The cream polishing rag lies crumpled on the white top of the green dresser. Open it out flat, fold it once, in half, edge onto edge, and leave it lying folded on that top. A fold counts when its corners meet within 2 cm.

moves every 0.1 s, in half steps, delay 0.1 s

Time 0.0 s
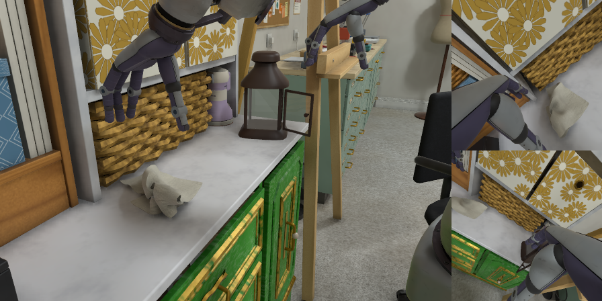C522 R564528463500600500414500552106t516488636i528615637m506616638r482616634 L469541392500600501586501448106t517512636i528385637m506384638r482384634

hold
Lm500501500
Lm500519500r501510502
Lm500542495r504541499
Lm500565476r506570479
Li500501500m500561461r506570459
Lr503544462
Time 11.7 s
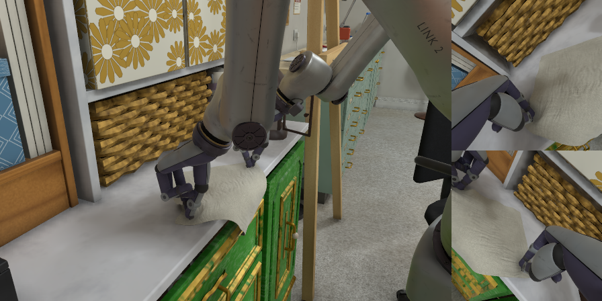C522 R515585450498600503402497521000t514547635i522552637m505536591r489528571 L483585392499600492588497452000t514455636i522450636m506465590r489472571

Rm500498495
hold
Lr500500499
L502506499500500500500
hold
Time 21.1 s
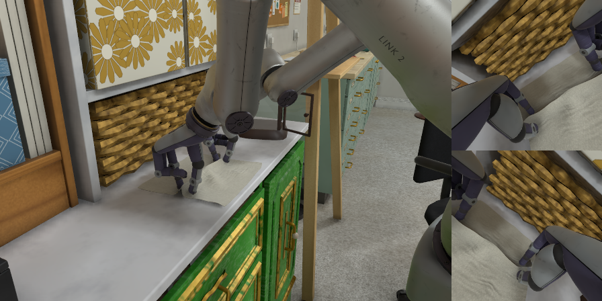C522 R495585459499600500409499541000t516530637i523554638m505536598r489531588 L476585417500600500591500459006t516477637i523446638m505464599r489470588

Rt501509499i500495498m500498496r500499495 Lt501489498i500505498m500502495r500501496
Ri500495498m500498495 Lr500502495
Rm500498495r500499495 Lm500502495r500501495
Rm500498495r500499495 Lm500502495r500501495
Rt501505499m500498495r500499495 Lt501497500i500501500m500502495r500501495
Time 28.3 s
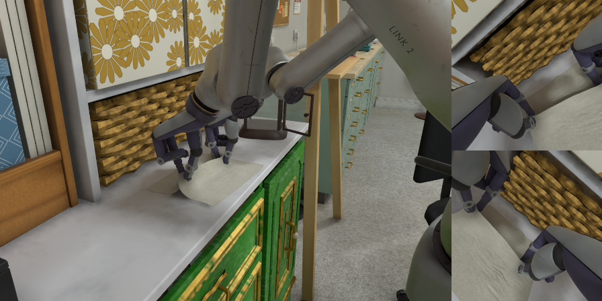C522 R497584454500600500405500531000t518542638i523556638m505537598r489529584 L476578418499600500591501459000t517466636i522450636m506468582r489471572

R498482501m500498495r500499495
R497474499m500498495r500499495
R496472500m500498495r500499495
R496478502m500498495r500499495
Rm500498495r500500496
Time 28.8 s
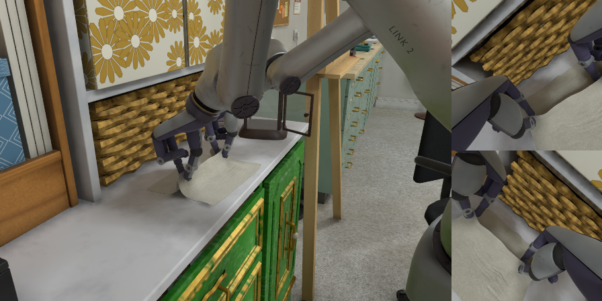C522 R497579454500600500405500531000t517542638i523556638m505536595r489528577 L476578418499600500591501459000t517466636i522450636m505468582r489471572

R500498500m500498495r500501497
Rm500498495r500501498
Rm500498495
Rm500498495
R502490499m500498495 L502490499502500499500
R505472498502502504500m500498495 L505472496505500502500
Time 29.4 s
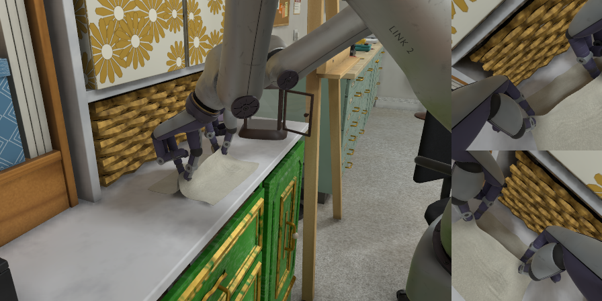C522 R496578454500600500405500531000t517542638i523556638m506535592r489528572 L476578418499600500591501459000t517466636i522450636m505468582r489471572

R511452495502502505500m500498495 L510452493508502503500
R516436493502502505500m500499495 L517436490509506505500
R525428488502502505500m500499495 L530430484511510504500
R537432481502502504500m500499495 L545432477510514502500
R552444474500502500500m500499495 L559444471506520499500
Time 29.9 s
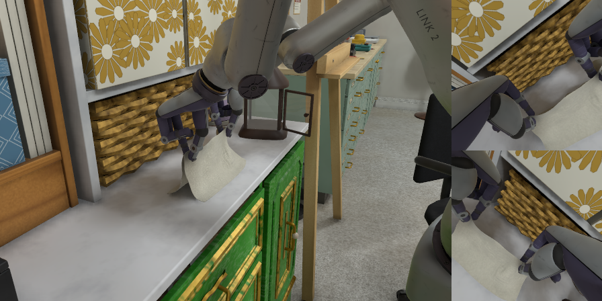C522 R500564453496600502406495533000t517542638i523556638m506534589r489528572 L480564416496600507589507455000t517466636i522450636m506468582r489471572

R567462468497502497500m500499495 L574462464502524495500
R576484463495502494500m500499495 L581484461497528488500
R579504462495502489500m500499495 L582504463493530485500
R574524464496500486500 L573522467490526483500
R556540474496498486500 L554540473488518479500
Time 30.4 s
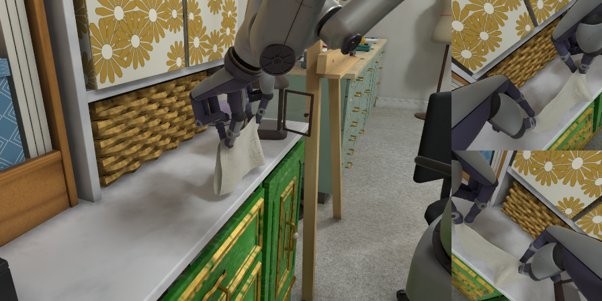C522 R518556444499600500406499535000t517542638i523556638m506533585r489528572 L500556406504600508577502436000t517466636i522450636m505468582r489471572

R527550488495498489500 L525550487490506483500
R493550503 L491550504495490489500
R462546517498500501500 L462544517499480498500
R441536529501502506500 L442536527503476512500
R432532533503502507500 L433532532502478519500
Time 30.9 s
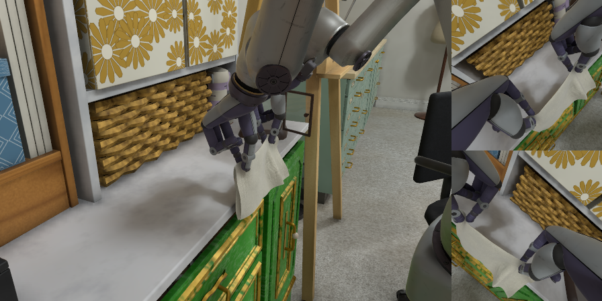C522 R522568442506600497406506534000t517542638i523556638m506533584r489528572 L504568404516599502576489436000t517466636i522450636m505468582r489471572

R432536533503500507500 L434536534500482520500
R433538532503500507500 L436538533499488518500
R437538531503500507500 L441538529499492516500
R442534527503500507500 L444536527497494512500
R450526525503500507500 L452528524497496508500
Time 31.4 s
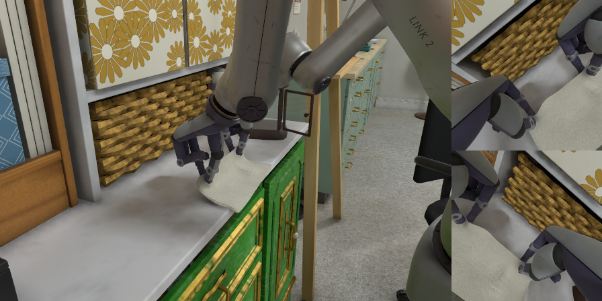C522 R504578450500600500406500534000t517542638i523556638m505533584r489528572 L486578413500600504586502448000t517466636i522450636m505468582r489471572

R455520523503502507500 L459520521
R465512516 L468514517
R476508511 L478510510501500502500
hold
R496500502501500502500 L498500501
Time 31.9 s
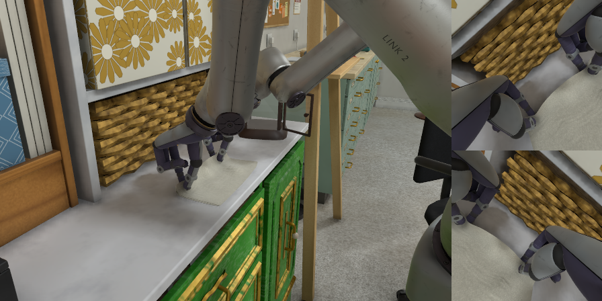C522 R494583455496600501406496535000t517542638i523557638m506533584r489528572 L476583418496600502586505450000t517466636i522450636m506468582r489471572

R498498501
hold
R498500501t500509498i500494498m500499499r500500501 L500500500i500503499m500500501r500500501
R496500502t499499499i500504500m500501504r500500506 L496500502t500501500i501492502m500499507r500500507
R495498502503500501500t499487500i501517501m500500509r500501512 L495500502t500507501i502478503m500498513r500499510
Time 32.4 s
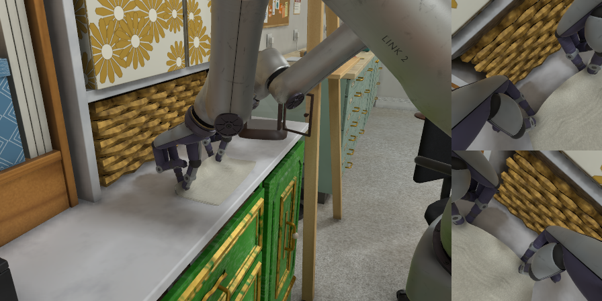C522 R493583455495600502406495535000t517542638i523557638m505533584r489528572 L475583418495600502586505450000t517466636i522450636m505468582r489471572

R493498503t499482499i502520500m500502507r500501513 L493500503t500510501i502478501m500497513r500498510
R493500503t499483499i502517499r500502510 L493498503i502480500m500497510r500498510
R492500501501502502500m500504509 L493498503497500499500t500505500i501489499m500498506r500499507
R493496503t500496500 L494496505
R494494505501500502500 L494492505500500500500
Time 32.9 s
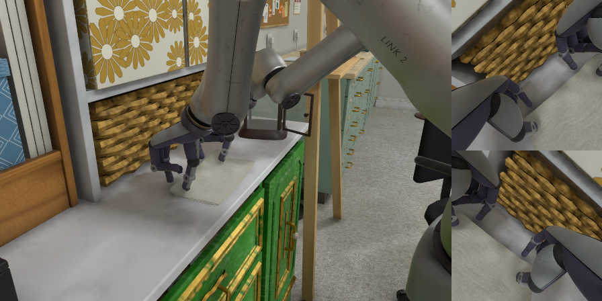C522 R491583456494600503407493535014t516525636i525577638m506535592r489530587 L473583419496600502586504450014t516475637i525424638m506464597r489470586

R495482502502500504500m500500502 L493482503503500501500
R496468502500500504500 L496468502503500503500
R507454501500500504500 L504456494503500503500
R523448498 L516448482503500503500
R545444497499500498500 L531444466503502501500
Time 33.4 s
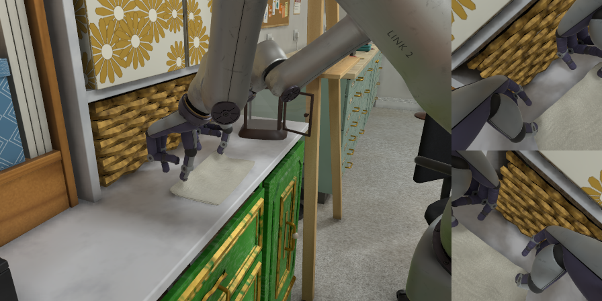C522 R490576457491600504407490536017t516524637i525578638m505536599r489530588 L472576419494600503586506450016t516475637i525422638m506464599r489470588

R566448496498498495500 L545448449501502497500
R583450495499500492500 L555450438502502495500
R588456495499500492500 L558454434502504495500
R583460495497500493500 L553460438501504493500
R571466496496498495500 L545466449501504493500
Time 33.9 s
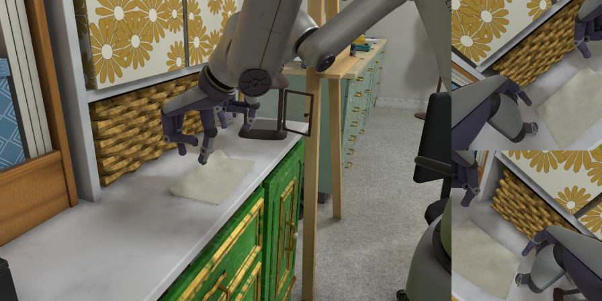C522 R508562456495600503407494535017t516524637i525578638m506536599r489530588 L485562406496600506585507448016t516475637i525422638m506464599r489470588

R548480496 L530478464499504494500
R523492498 L514490483
R506500499
hold
hold
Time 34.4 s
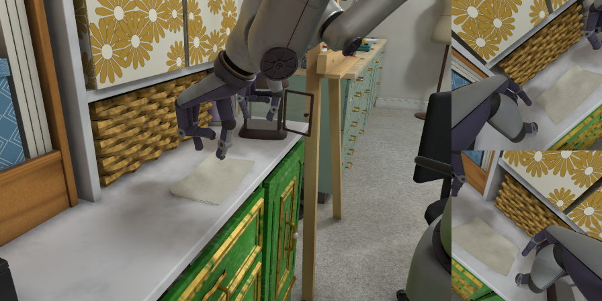C522 R519557455497600501406497535017t516524637i525578638m506536599r489530588 L492557398500600506584503446016t516475637i525422638m506464599r489470588

hold
hold
hold
hold
hold
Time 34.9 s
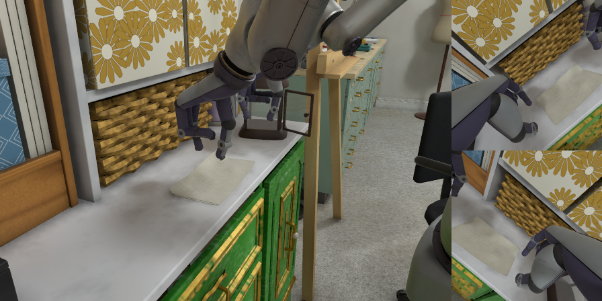C522 R519557455497600501406497535017t516524637i525578638m505536599r489530588 L492557398500600506584503446016t516475637i525422638m505464599r489470588

hold
hold
hold
hold
hold
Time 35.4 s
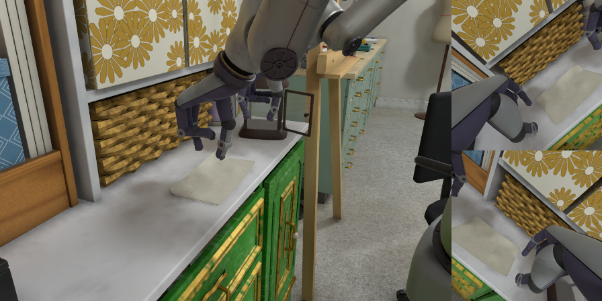C522 R519557455497600501406497535017t516524637i525578638m506536599r489530588 L492557398500600506584503446016t516475637i525422638m506464599r489470588

done
